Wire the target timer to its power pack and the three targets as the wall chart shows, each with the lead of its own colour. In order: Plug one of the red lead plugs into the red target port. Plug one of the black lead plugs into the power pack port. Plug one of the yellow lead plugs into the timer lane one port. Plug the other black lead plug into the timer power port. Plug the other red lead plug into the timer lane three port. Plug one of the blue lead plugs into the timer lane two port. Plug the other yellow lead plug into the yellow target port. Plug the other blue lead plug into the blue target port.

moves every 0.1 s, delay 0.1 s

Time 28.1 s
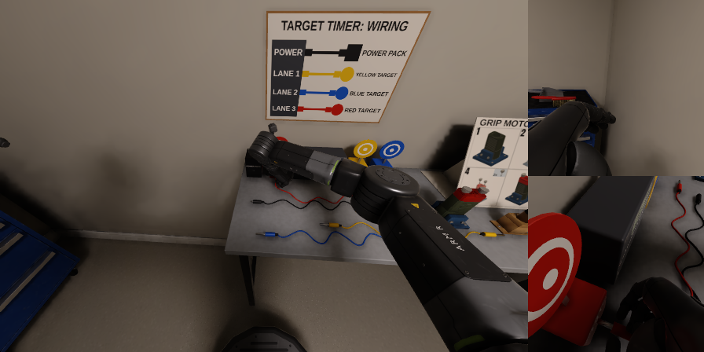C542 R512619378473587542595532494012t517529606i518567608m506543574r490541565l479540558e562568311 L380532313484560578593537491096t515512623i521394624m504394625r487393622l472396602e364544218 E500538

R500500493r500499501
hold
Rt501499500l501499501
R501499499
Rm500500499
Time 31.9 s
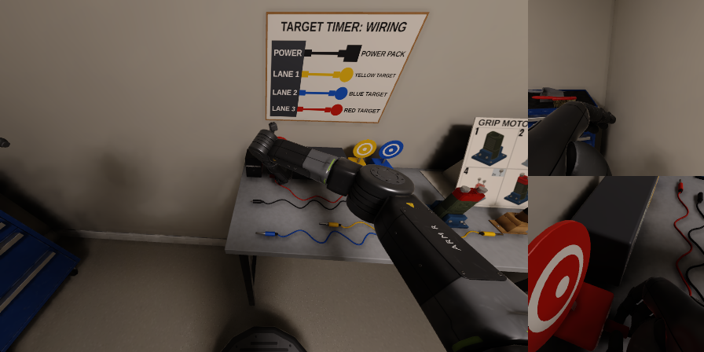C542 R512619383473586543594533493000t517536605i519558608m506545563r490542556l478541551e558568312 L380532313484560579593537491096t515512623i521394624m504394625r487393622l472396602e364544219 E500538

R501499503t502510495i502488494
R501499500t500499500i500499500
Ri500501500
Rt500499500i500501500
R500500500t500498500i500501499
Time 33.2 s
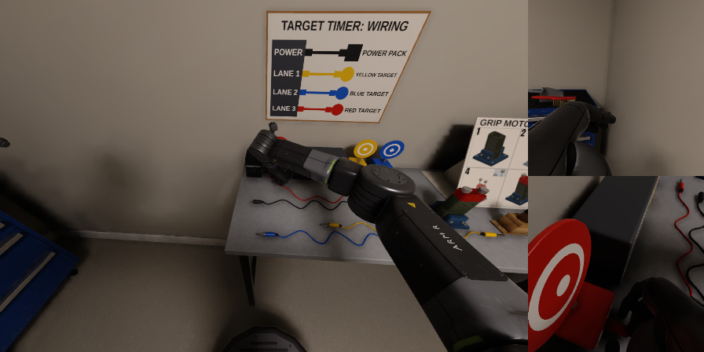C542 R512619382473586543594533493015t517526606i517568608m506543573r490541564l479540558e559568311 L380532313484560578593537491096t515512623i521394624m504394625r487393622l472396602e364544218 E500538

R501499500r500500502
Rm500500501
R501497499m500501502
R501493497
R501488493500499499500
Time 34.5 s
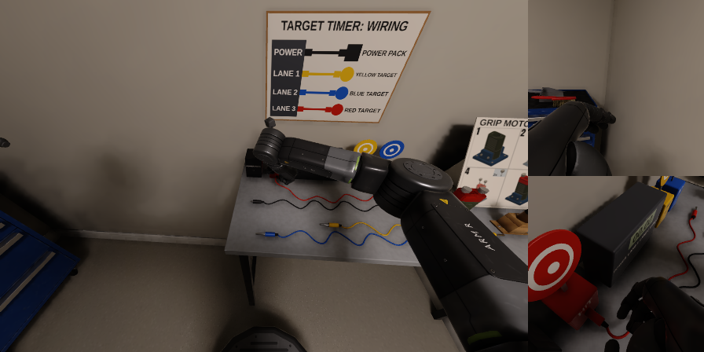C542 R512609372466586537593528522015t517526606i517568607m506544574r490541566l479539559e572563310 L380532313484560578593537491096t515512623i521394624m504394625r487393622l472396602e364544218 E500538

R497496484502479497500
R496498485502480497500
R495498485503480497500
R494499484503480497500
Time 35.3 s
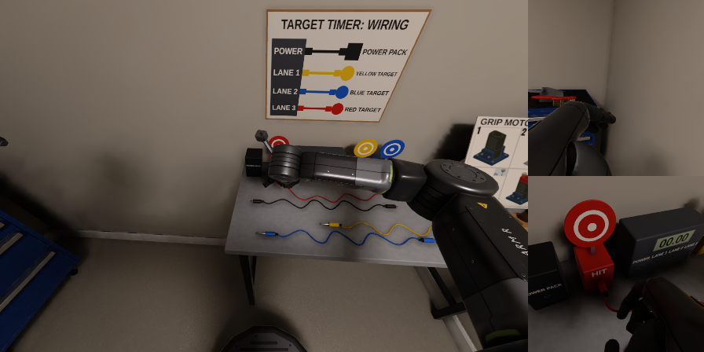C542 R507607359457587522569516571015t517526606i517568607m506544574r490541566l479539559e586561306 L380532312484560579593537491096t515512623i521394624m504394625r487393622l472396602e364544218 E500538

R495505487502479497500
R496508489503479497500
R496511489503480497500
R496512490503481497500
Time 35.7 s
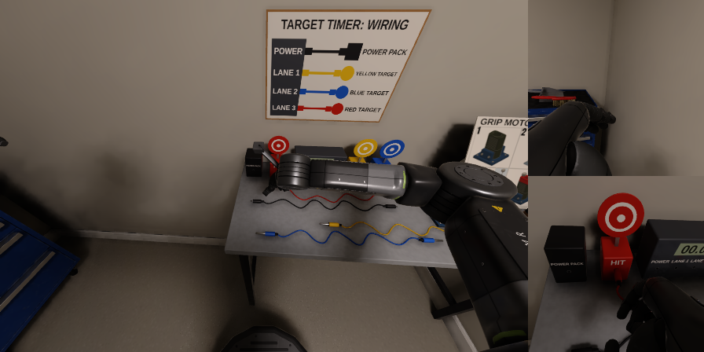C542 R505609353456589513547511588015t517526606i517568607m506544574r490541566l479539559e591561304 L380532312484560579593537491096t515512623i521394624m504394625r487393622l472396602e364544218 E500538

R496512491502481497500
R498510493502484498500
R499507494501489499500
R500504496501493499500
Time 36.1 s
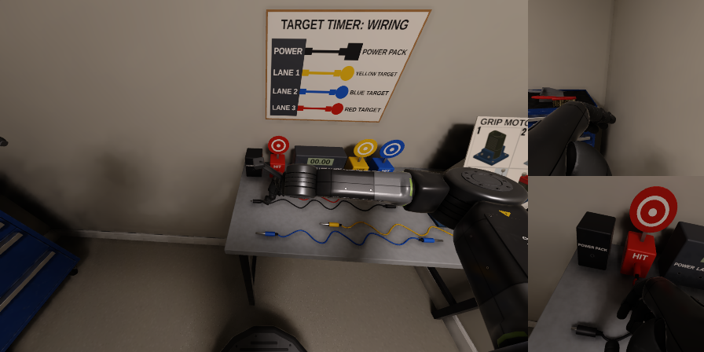C542 R503614349457590504522506597015t517526606i517568607m506544574r490541566l479539559e595563302 L380532312484560579593537491096t515512623i521394624m504394625r487393622l472396602e364544218 E500538

hold
hold
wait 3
R501499501
hold
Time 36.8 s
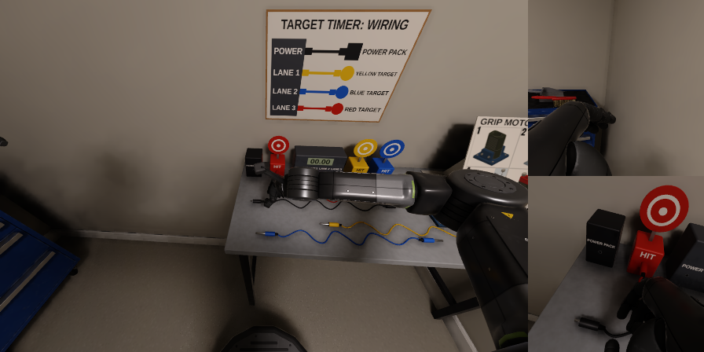C542 R503615349458591503517505598015t517526606i517568607m506544574r490541566l479539559e595563302 L380532312484560579593537491096t515512623i521394624m504394625r487393622l472396602e364544218 E500538

hold
R500499500
hold
hold
R498502501500499500500
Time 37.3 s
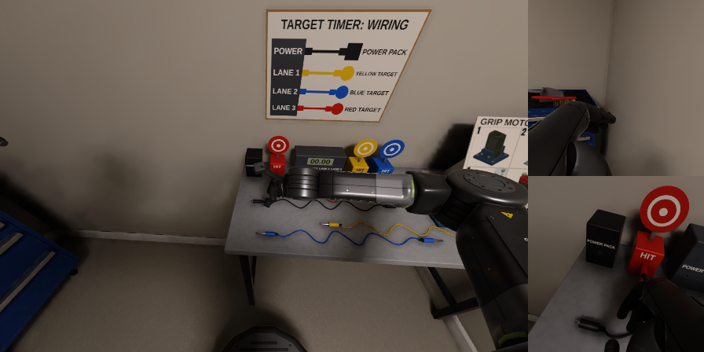C542 R503615349458591503517505598015t517526606i517568607m506544574r490541566l479539559e595563302 L380532312484560579593537491096t515512623i521394624m504394625r487393622l472396602e364544218 E500538

R493507503500497500500
R487513506500495500500
R484517509500493501500
R484518509500493501500
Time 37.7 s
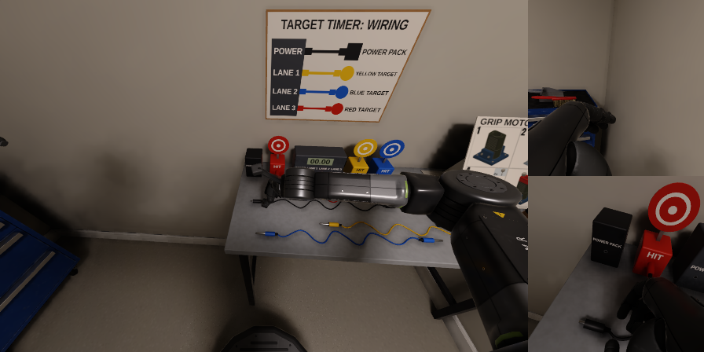C542 R500618350458591501514505599015t517526606i517568607m506544574r490541566l479539559e592565303 L380532312484560579593537491096t515512623i521394624m504394625r487393622l472396602e364544218 E500538

R488517507500494500500
R493514504
R497512501t500503500i500497500
R500509500t500505500i500495500
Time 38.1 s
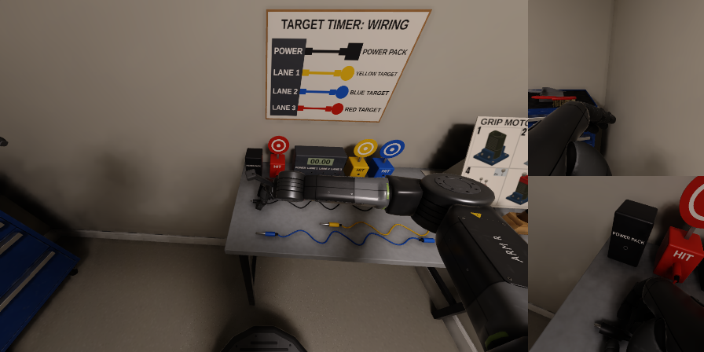C542 R494625353458591497506506600015t517526606i517568607m506544574r490541566l479539559e588568304 L380532312484560578593537491096t515512623i521394624m504394625r487393622l472396602e364544218 E500538

R501506500
Ri500496500
Rt500502500i500496501
Ri500496501
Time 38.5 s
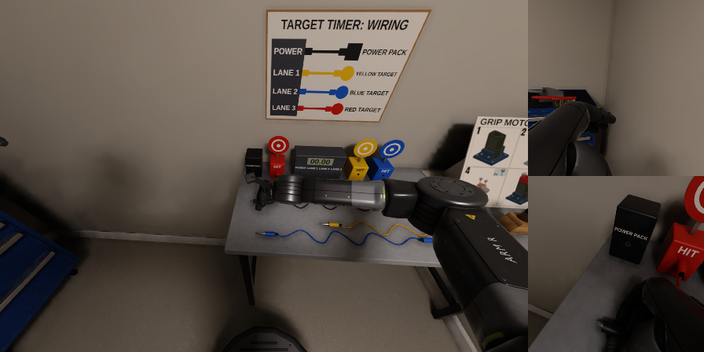C542 R494627353458591498506505600008t517531606i518563607m506544574r490541566l479539559e587570304 L380532312484560579593537491096t515512623i521394624m504394625r487393622l472396602e364544218 E500538

Rt500503500i500496501
Rt500503500i500496501
Rt500503500i500496501
Rt500500499i500499500
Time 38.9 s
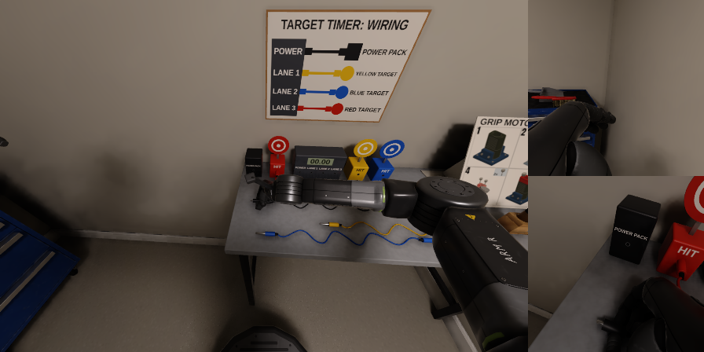C542 R494627354458591498506505600003t517533607i518559608m506544574r490541566l479539559e587570304 L380532312484560579593537491096t515512623i521394624m504394625r487393622l472396602e364544218 E500538

R501503498t501504497i501496497m500500498r500500498l500500498
R501501498t501508496i501493496m500500497r500500497
R501496498t501508496i501493497m500500497l501500497
R501490499499501501500t501508496i501492497m500500497r500500497
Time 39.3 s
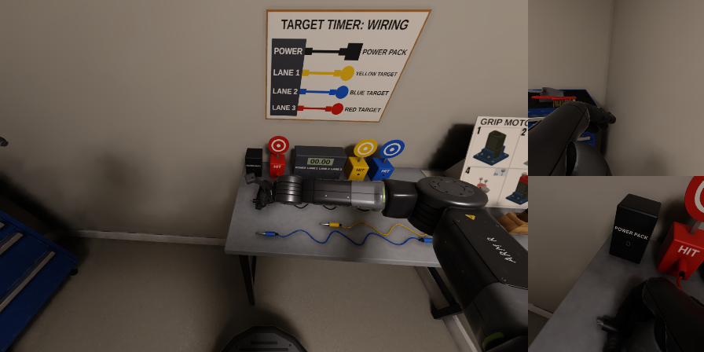C542 R494627353458591498506505600002t518534606i519558606m507544572r490541564l478539558e587570304 L380532312484560578593537491096t515512623i521394624m504394625r487393622l472396602e364544218 E500538

R501484500499504501500t501506498i501495499m500500497r500500497l501501498
R501483501499509502500t500503499i500497499m500500497r500500497l500500498
R500485501498514502500m500500497r500500497l500500498
R499488502497518502500m500500497l500500498
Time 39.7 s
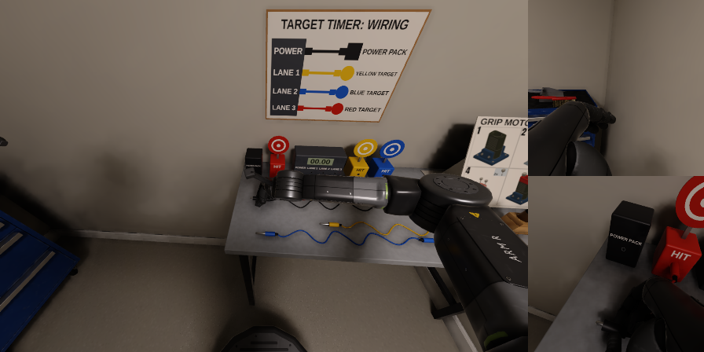C542 R494622353457590499511506599002t518534606i518558608m507544568r490541561l479540555e587568305 L380532312484560579593537491096t515512623i521394624m504394625r487393622l472396602e364544218 E500538

R498489502496520503500m500500497r500501498l500501498
R499490502496520503500
R499491502497520503500
R499491502497521502500i501496498m500501499r499501499l500501499
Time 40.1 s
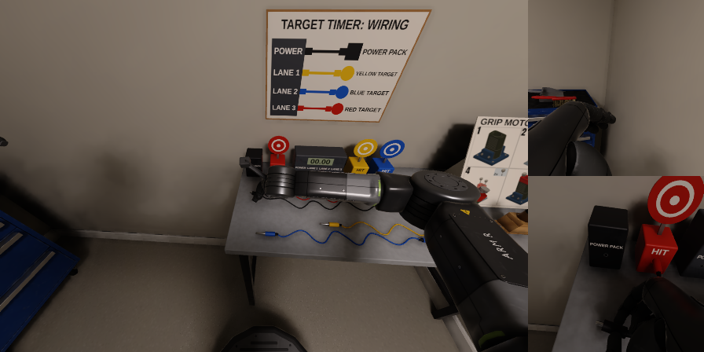C542 R493618354454588507536512592002t517534606i518558608m507544565r491541558l479541553e583568306 L380532312484560578593537491096t515512623i521394624m504394625r487393622l472396602e364544218 E500538

R498492503497521503500
R497493504496521503500
R496494505496520503500
R496495505496520503500
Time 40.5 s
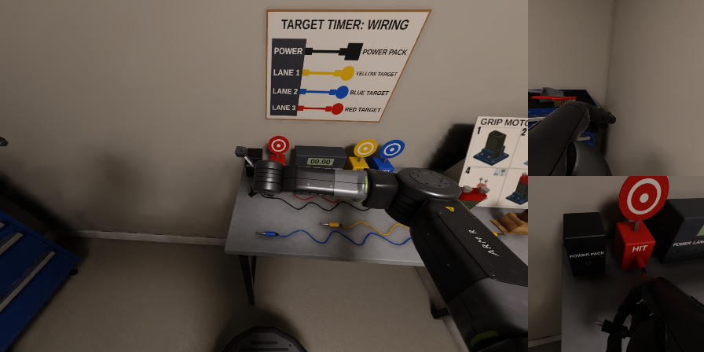C542 R492615356454587517563519575002t517534606i519558608m507545564r490542557l478542552e573568309 L380532312484560578593537491096t515512623i521394624m504394625r487393622l472396602e364544218 E500538

R496495506497520503500
R496497505497521502500
R496499506497521502500
R496502506496521503500
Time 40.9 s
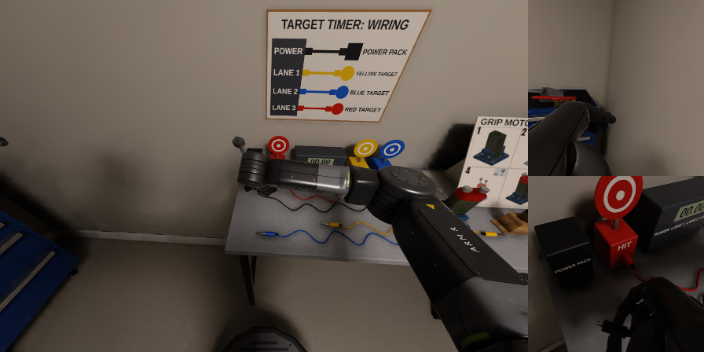C542 R491614359456586525579524557002t517534606i519558608m507545564r490542557l478542552e567568310 L380532312484560578593537491096t515512623i521394624m504394625r487393622l472396602e364544218 E500538

R496504506496521503500
R496504505497520503500
R496503505497519502500
R497502505497516502500
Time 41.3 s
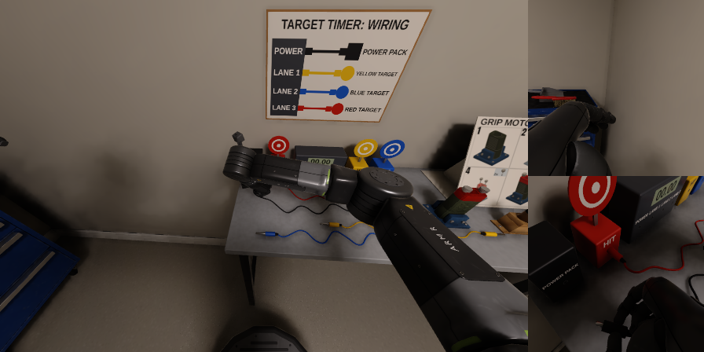C542 R489615361461586532590530531002t517534606i519558608m507545564r490542557l478542552e557569311 L380532312484560578593537491096t515512623i521394624m504394625r487393622l472396602e364544218 E500538

R497501503498512502500
R499501502499507501500
hold
hold
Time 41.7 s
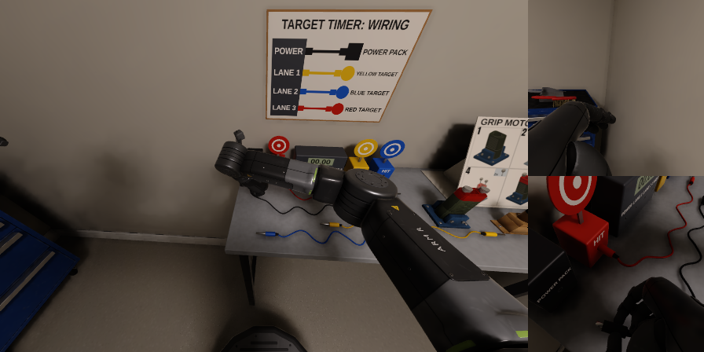C542 R488616363465587536594532513002t517534606i519558608m507545564r490542557l478542552e551570310 L380532312484560578593537491096t515512623i521394624m504394625r487393622l472396602e364544218 E500538

hold
R501500504500504500500
R502501510500508500500e488493500
R502503518499513500500e478488499
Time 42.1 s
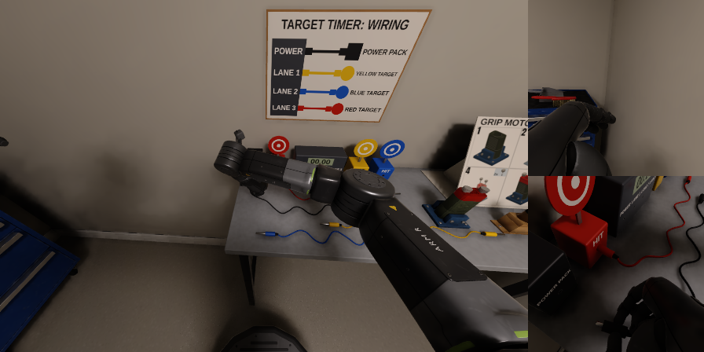C542 R488617365466587537594532510002t517534606i519558608m507545564r490542557l478542552e550570310 L380532312484560578593537491096t515512623i521394624m504394625r487393622l472396602e364544218 E500538

R502503523499516500500e471486497
R502503524499516501500t502503499r500501499e466489496
R502502523499514501500t502504498i501495497e465491493
R503500518t501505498i501494497m500500499l500500499
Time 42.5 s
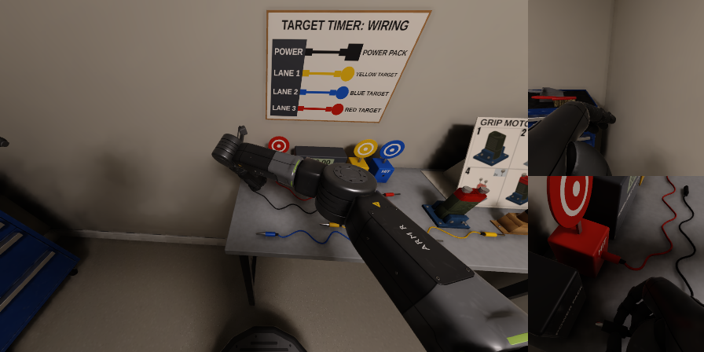C542 R489619375475587542594533488003t518534606i519558607m507545564r490543556l478542552e537565309 L380532312484560578593537491096t515512623i521394624m504394625r487393622l472396602e365544218 E500538

R503499511500503500500t501507497i501493496
R503499505t501506498i501494497
R501499501t500503499i500497498
hold
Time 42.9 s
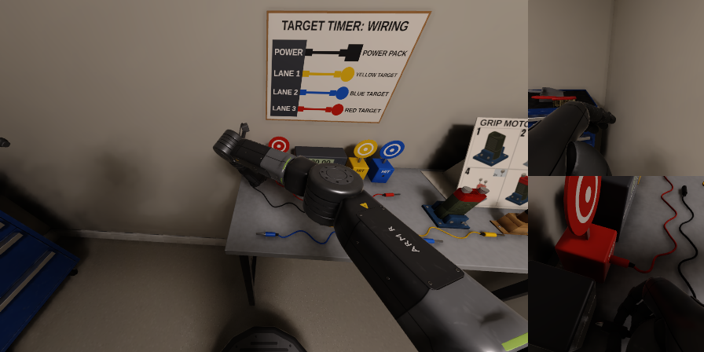C542 R489619378476587542593533485002t518534606i519557607m507545563r490543556l478542551e533564308 L380532313484560578593537491096t515512623i521394624m504394625r487393622l472396602e364544218 E500538

hold
Rm500500501
R502499500501499500500
R502499503501496500500
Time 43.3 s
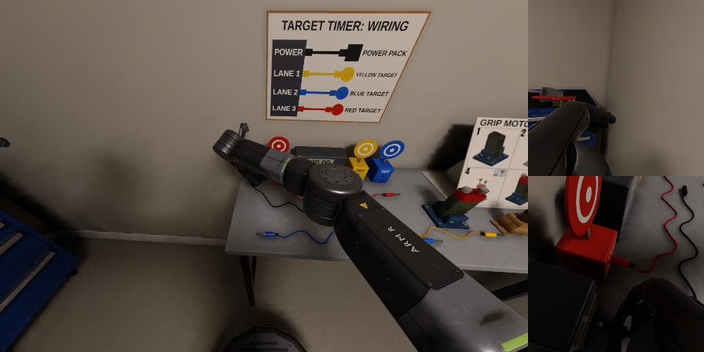C542 R489619378476587543593533485003t517534606i518558607m507545563r490543556l478542551e533564308 L380532313484560578593537491096t515512623i521394624m504394625r487393622l472396602e365544218 E500538

R502499505501495500500
R501498505501497500500
R501498505
R501499505
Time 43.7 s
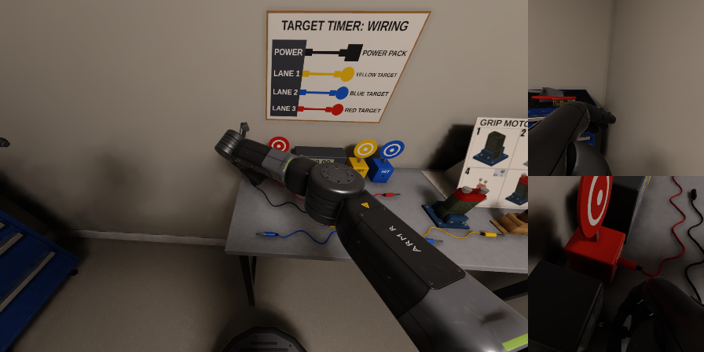C542 R489619380474587543594533490003t517534606i518558607m507545564r490543556l478542551e533564308 L380532313484560578593537491096t515512623i521394624m504394625r487393622l472396602e364544218 E500538

R501499504
Rt502504498i501496498l501500501
Rt502505498i501495498l501500500
Ri501494498m500500499
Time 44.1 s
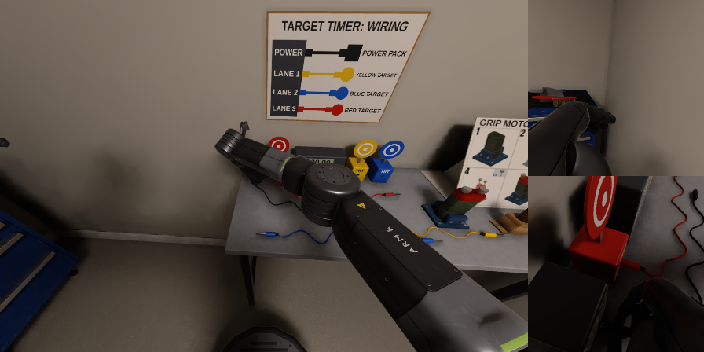C542 R489619382474587543594533490002t517534606i519558607m507545564r490543556l478542551e531564308 L380532313484560579593537491096t515512623i521394624m504394625r487393622l472396602e365544218 E500538

Rt502506497i501493497
Rt502510496i502491495
Rt503517491i503485490m500500501r500500501l500500501
R501499502t503521488i504481487
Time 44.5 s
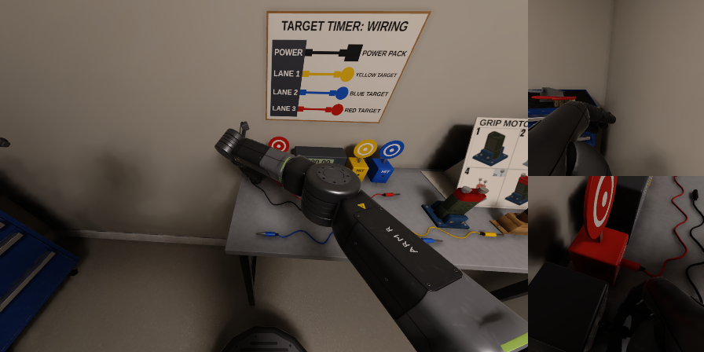C542 R489619382474587543594533490001t517535606i519557607m507545563r490543556l478542551e531564308 L380532313484560579593537491096t515512623i521394624m504394625r487393622l472396602e364544218 E500538

R501499504t504520488i504480486r500500499
R500499505t504521487m500500499r500500499l500500499
R501499507
R502499508
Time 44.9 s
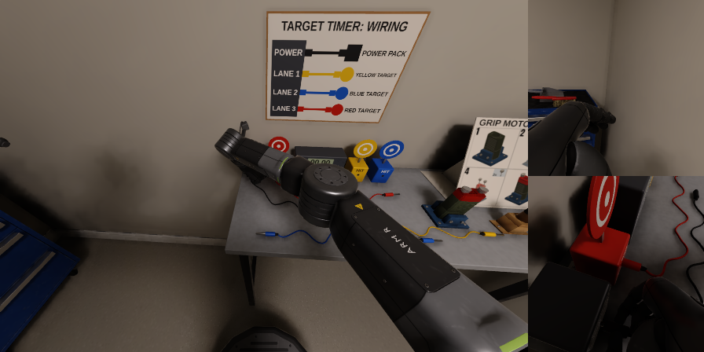C542 R489619383474587543594533490001t517536605i518558607m507545563r490543556l478542551e530564307 L380532313484560579593537491096t515512623i521394624m504394625r487393622l472396602e364544219 E500538

R503499509
R503499510
hold
hold
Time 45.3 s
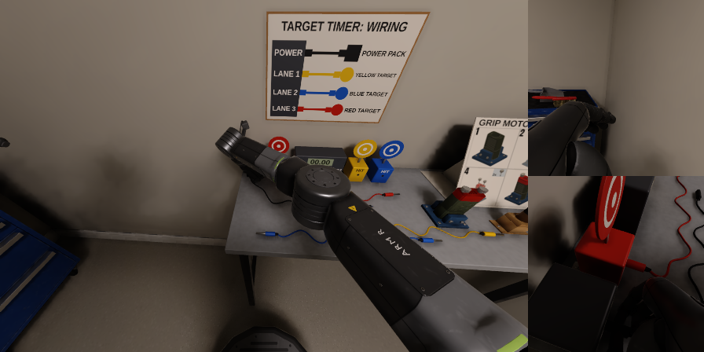C542 R489619385474587542594533490000t516536605i518558607m507545563r490543556l478542551e526564306 L380532313484560579593537491096t515512623i521394624m504394625r487393622l472396602e364544219 E500538

R503498506
hold
hold
hold
R502498502t502511494i502488494
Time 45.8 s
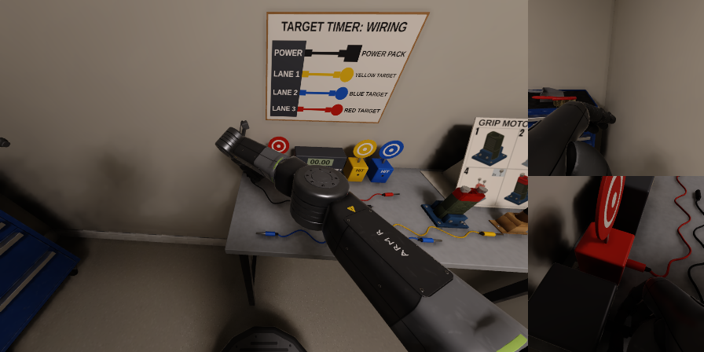C542 R489619385474587543594533490000t516536605i518558607m507545563r490543556l478542551e526564306 L380532313484560579593537491096t515512623i521394624m504394625r487393622l472396602e364544219 E500538

R502498499t501500500i500499500
R502499498t500499500i500501500
Rt500498500i500501500
Rt500498501i500502500
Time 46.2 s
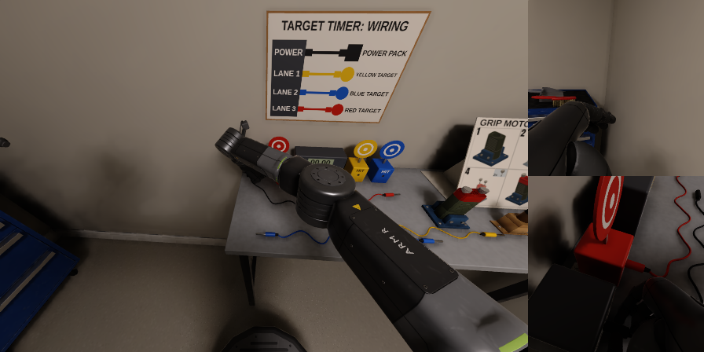C542 R489619383474586543594533490003t516534606i518559608m507545563r490543556l478542551e529564306 L380532313484560578593537491096t515512623i521394624m504394625r487393622l472396602e364544218 E500538

Rt500497500i500502500
R501499499t500492500i499508500m500499504r500499502l501499503
Rt501492500m500499506r500498506l500499503
Rt501496500m500500506l501498506
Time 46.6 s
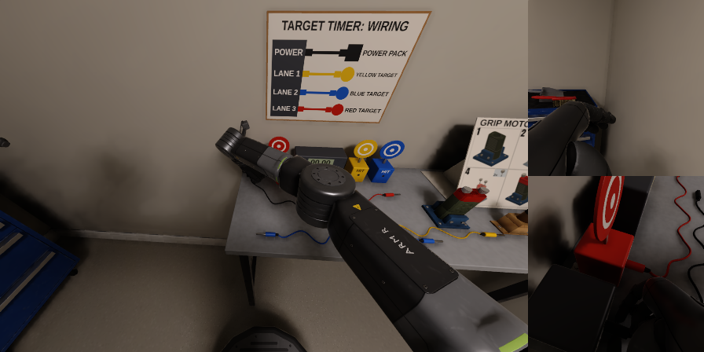C542 R489619383474587543594533490012t516528606i518565608m507544565r490542558l478541552e529564307 L380532313484560578593537491096t515512623i521394624m504394625r487393622l472396602e365544218 E500538

Rm500500506
Rm500500505r500500502l500500503
Rr500500502l500500502
Rm500500502r500500502
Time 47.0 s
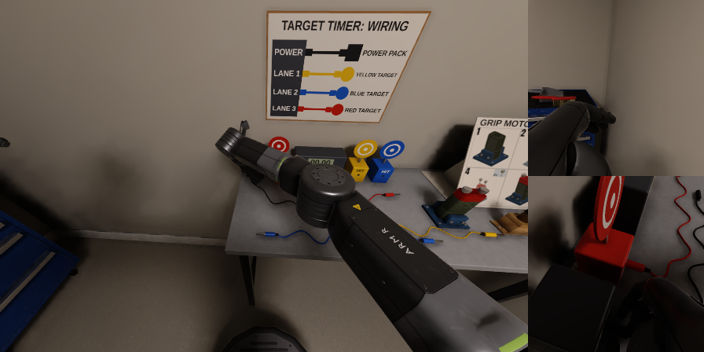C542 R489619383474587543594533490015t517526606i517568608m507544573r490541564l478539558e529564307 L380532313484560578593537491096t515512623i521394624m504394625r487393622l472396602e365544218 E500538

Rr500500502
Rr500500502l501500501
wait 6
R501495497
R501490494
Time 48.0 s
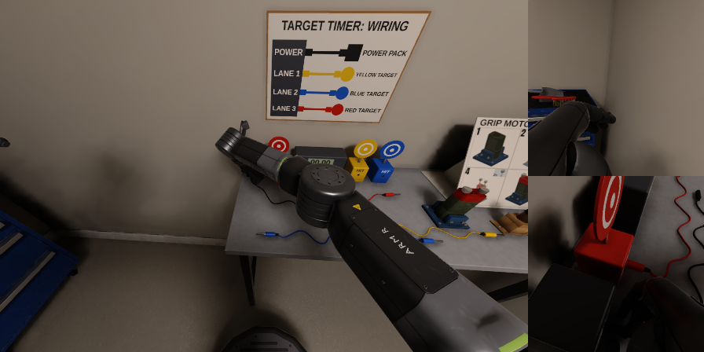C542 R489619383474587543594533490015t517526606i517568608m507544574r490541566l479539559e529564306 L380532313484560578593537491096t515512623i521394624m504394625r487393622l472396602e365544218 E500538

R501483490500498500500
R501479484501496500500
R502477477501491499500
R505480472502486498500
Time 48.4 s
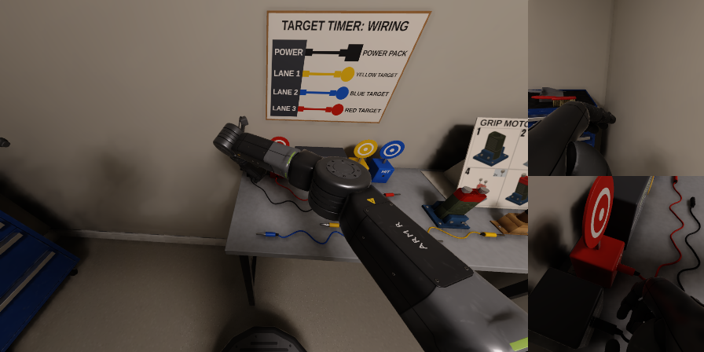C542 R489612379473586543594533494015t517526606i517568608m507544574r490541566l479539559e535561309 L380532313484560578593537491096t515512623i521394624m504394625r487393622l472396602e365544218 E500538

R513486472502483498500
R521491473502481498500
R530495476502480498500
R535498478502479497500
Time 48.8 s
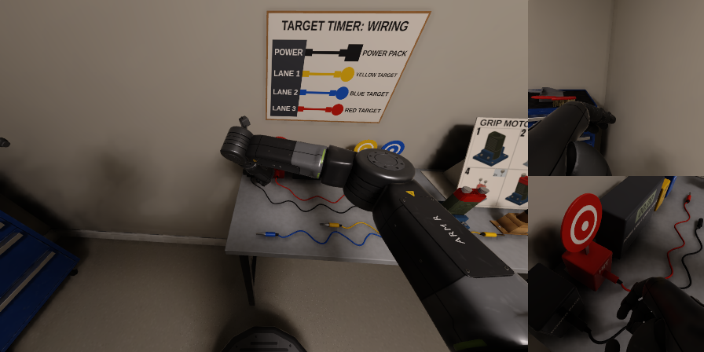C542 R494607368466586538594529517015t517526606i517568608m507544574r490541566l479539559e554559312 L380532313484560579593537491096t515512623i521394624m504394625r487393622l472396602e364544218 E500538

R538500480502480497500
R537500480502480497500
R537499480503480498500
R537499479503480498500
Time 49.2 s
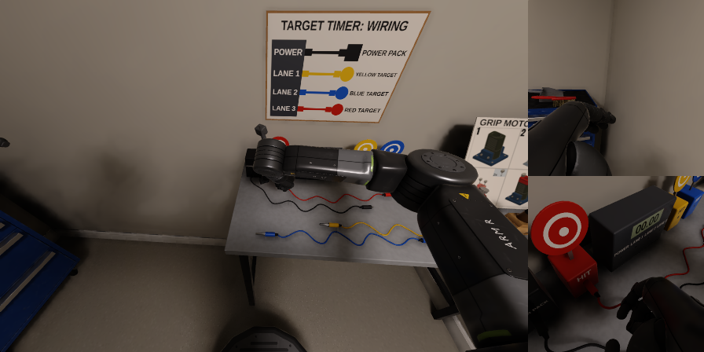C542 R508607360460586531586525544015t517526606i517568608m507544574r490541566l479539559e576557309 L380532313484560579593537491096t515512623i521394624m504394625r487393622l472396602e364544218 E500538

R537499479502480497500
R537499480502480497500
R536499481502480498500
R536500480502481498500
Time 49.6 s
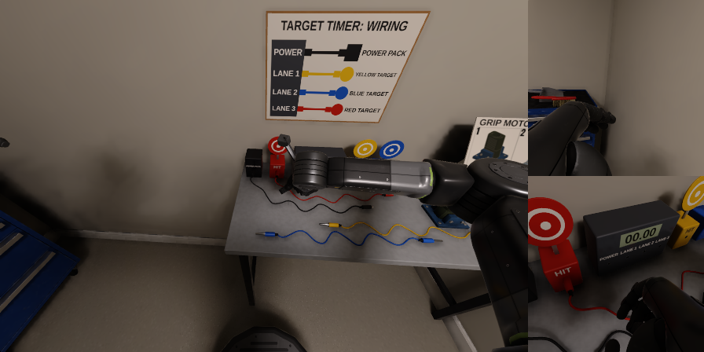C542 R524607350455587521569519569015t517526606i517568608m507544574r490541566l479539559e602556298 L380532313484560579593537491096t515512623i521394624m504394625r487393622l472396602e364544218 E500538

R537500480503481498500
R537500480503480497500
R537501480503480497500
R536502481502480498500
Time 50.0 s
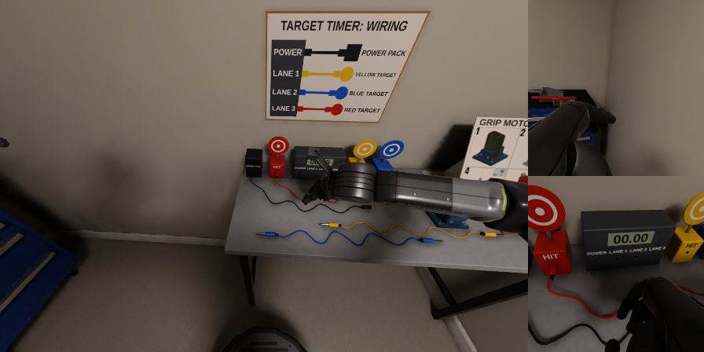C542 R538607342454588513549514586015t517526606i517568608m507544574r490541566l479539559e620556282 L380532313484560579593537491096t515512623i521394624m504394625r487393622l472396602e364544218 E500538

R536506481502480498500
R535509481503480498500
R535511481503480498500
R534510482503480498500
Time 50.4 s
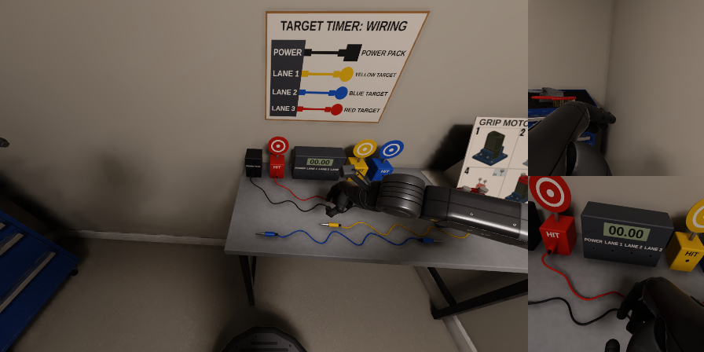C542 R550610335454589504527510596015t517526606i517568608m507544574r490541566l479539559e629557267 L380532313484560579593537491096t515512623i521394624m504394625r487393622l472396602e364544218 E500538

R532510483502481497500
R530510485502483497500
R523508488502487498500
R515506492501491499500
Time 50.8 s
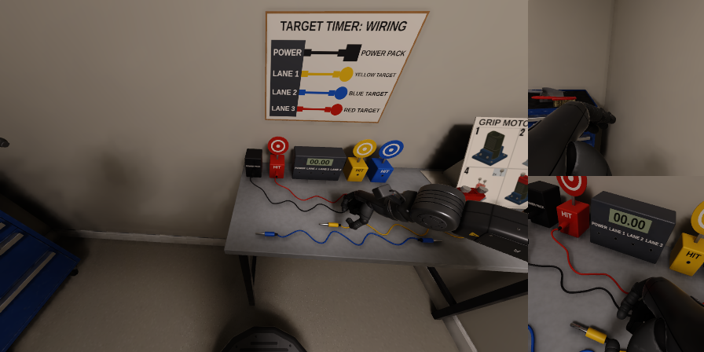C542 R563614327457590496501505600015t517526606i517568608m507544574r490541566l479539559e636557247 L380532313484560579593537491096t515512623i521394624m504394625r487393622l472396602e364544218 E500538

R507503496
R503501500500498500500
hold
hold
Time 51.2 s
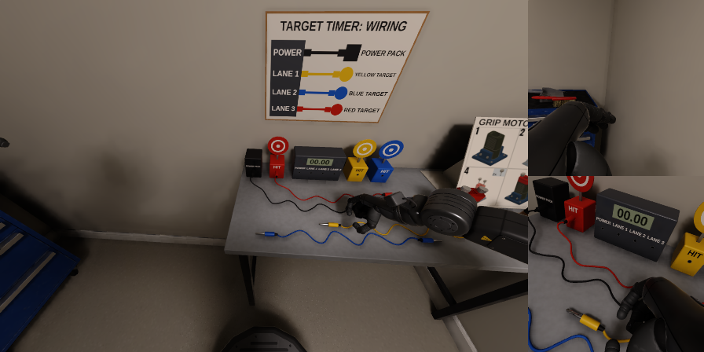C542 R565615326458590494497505600015t517526606i517568608m507544574r490541566l479539559e636557245 L380532313484560579593537491096t515512623i521394624m504394625r487393622l472396602e364544218 E500538

hold
hold
hold
R499500502
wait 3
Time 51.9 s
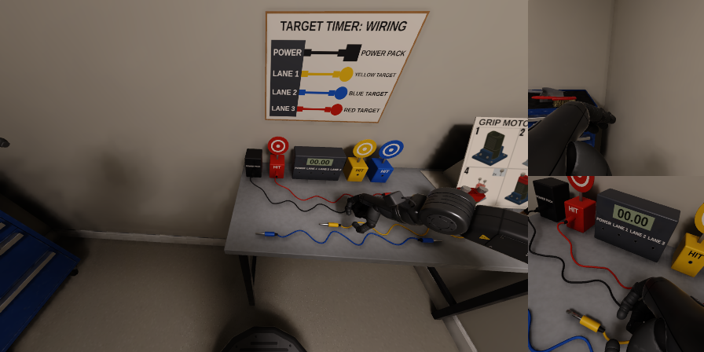C542 R565615326458590494497505600015t517526606i517568608m507544574r490541566l479539559e636557246 L380532313484560579593537491096t515512623i521394624m504394625r487393622l472396602e364544218 E500538

R496503501500501500500
R491506503500503500500
R485512505500505500500
R481515506500507500500
R481516505500506500500
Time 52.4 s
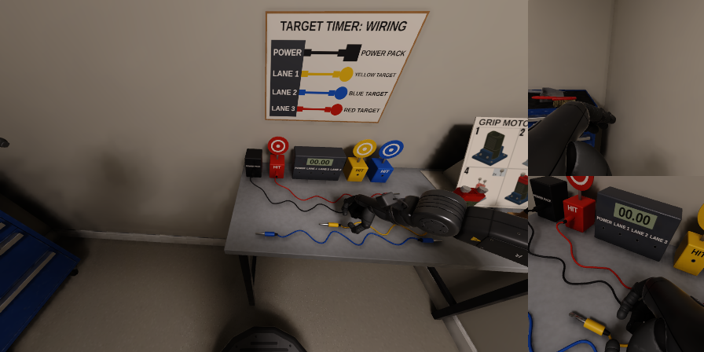C542 R562618328457590496500505600015t517526606i517568608m507544574r490541566l479539559e635558249 L380532313484560579593537491096t515512623i521394624m504394625r487393622l472396602e364544218 E500538

R484515504500505500500
R491514503
R497512501
R501509501
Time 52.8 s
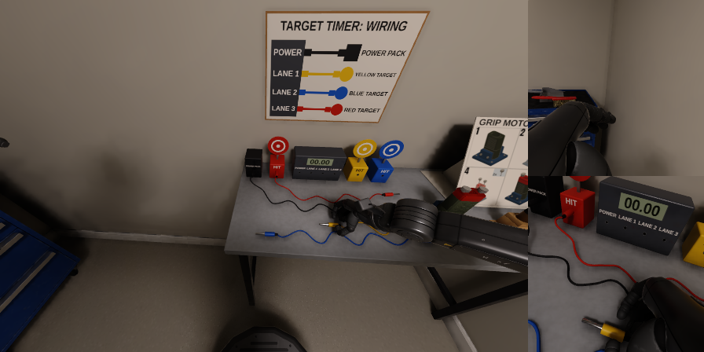C542 R555624329457590499507505600015t517526606i517568608m507544574r490541566l479539559e633561256 L380532313484560579593537491096t515512623i521394624m504394625r487393622l472396602e364544218 E500538

R501506500
hold
R500501500
hold
